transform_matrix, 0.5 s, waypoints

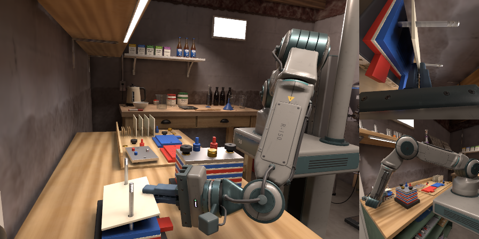R 609 311 944, 82 -56 -12, 15 0 99, 3. Base. Camera 680 756 1180, -28 -95 -17, -96 27 4
matrix: 0.558 0.147 0.816 0.609 0.825 -0.001 -0.564 0.311 -0.082 0.989 -0.122 0.944; gripper: 0.003
base: 0.000 0.000 0.000

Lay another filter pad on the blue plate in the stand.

matrix: 0.561 0.150 0.814 0.609 0.823 -0.002 -0.568 0.311 -0.084 0.989 -0.125 0.934; gripper: 0.000
